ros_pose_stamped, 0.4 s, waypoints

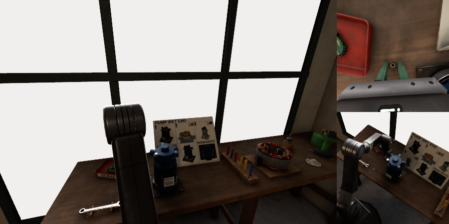R 578 110 773, 0 0 -100, 5 -100 0, 26. Base. Camera -75 -8 1350, 95 -9 -30, -10 -100 0
pose: {position: {x: 0.5782, y: 0.1105, z: 0.7732}, orientation: {x: -1.000, y: -0.024, z: -0.001, w: 0.001}}
gripper: {position: 0.0260}
base: {forward: 0.0000, left: 0.0000, turn_left: 0.000}

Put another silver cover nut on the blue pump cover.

pose: {position: {x: 0.5782, y: 0.1104, z: 0.7731}, orientation: {x: -1.000, y: -0.023, z: -0.002, w: -0.002}}
gripper: {position: 0.0000}
base: {forward: 0.0003, left: 0.0003, turn_left: 0.000}
